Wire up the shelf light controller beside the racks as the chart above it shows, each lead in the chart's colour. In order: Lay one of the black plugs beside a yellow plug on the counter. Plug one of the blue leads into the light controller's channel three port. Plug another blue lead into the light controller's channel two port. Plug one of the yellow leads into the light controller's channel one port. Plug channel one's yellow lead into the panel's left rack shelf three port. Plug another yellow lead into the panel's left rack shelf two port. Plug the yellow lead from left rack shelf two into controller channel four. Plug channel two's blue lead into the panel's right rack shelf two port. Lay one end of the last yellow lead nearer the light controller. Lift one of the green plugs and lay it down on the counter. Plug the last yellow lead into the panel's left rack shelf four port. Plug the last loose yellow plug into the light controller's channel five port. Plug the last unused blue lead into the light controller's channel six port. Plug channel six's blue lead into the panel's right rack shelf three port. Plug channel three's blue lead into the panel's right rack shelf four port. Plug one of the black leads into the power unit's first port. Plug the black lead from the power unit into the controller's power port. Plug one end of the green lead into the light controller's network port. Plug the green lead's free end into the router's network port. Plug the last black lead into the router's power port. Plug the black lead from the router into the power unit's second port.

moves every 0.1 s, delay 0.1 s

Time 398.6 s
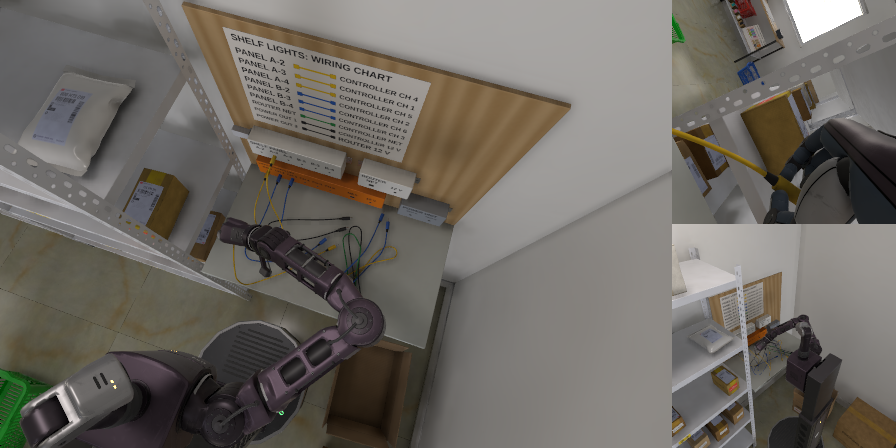C570 R432727328480589541405473512002t514528590i515548591m505537554r491535548l482535544e510680263

R546530525491518502500e506515493
R549532514490518502500
R547537509490517502500
R542544509488517502500
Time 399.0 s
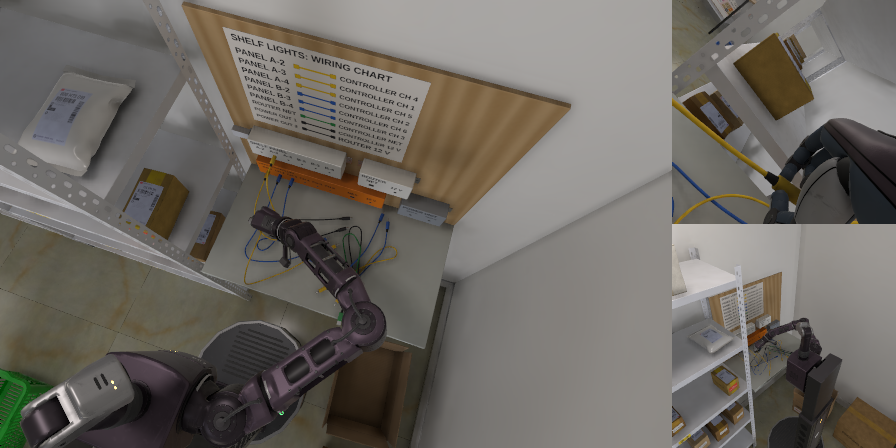C570 R451740336484593533412472538002t514528590i515548591m505537554r491535548l482535544e512688261

R536547512487517501500
R531551513486519499500e493512511
R528552513486520497500e489507517
R526552514486521495500
